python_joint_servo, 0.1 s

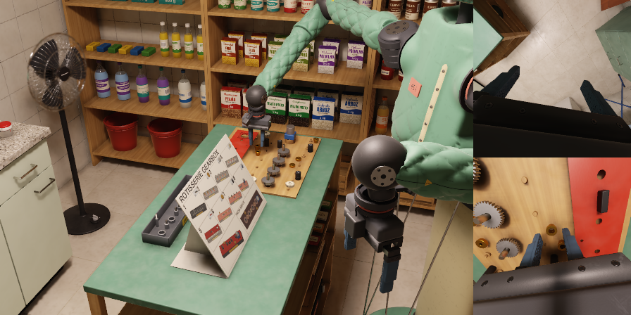R joints 68 96 -104 119 -107 58 -25, 441 -625 72, 0 0 -100, 80 -61 0, 37. L joints 116 76 -105 102 98 -98 25, 693 580 487, 0 0 -100, 0 100 0, 110. Torso joints 888. Base. Camera 1138 1198 1135, -27 -82 -50, -94 33 -3
right.servo_j([1.195, 1.674, -1.821, 2.070, -1.871, 1.006, -0.441])
right.gripper.move(0.037)
left.servo_j([2.021, 1.324, -1.838, 1.772, 1.709, -1.712, 0.443])
left.gripper.move(0.110)
torso.move(0.888)
base.move(0.000, 0.000, 0.000)

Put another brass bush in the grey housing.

right.servo_j([1.216, 1.677, -1.859, 2.064, -1.878, 0.993, -0.447])
left.servo_j([2.021, 1.322, -1.838, 1.769, 1.709, -1.713, 0.443])
